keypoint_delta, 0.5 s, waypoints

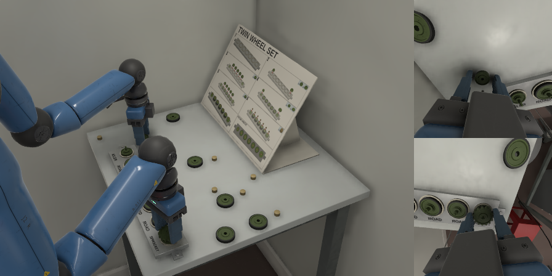R -119 756 681, 0 100 0, 69 0 -73, 46. L -232 782 1093, 1 100 0, -10 0 -100, 48. Base. Camera 1596, -2 59 81, 100 4 0

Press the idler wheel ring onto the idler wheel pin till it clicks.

R500506500489500510510500488 L501500502504500545495501451 B500500500
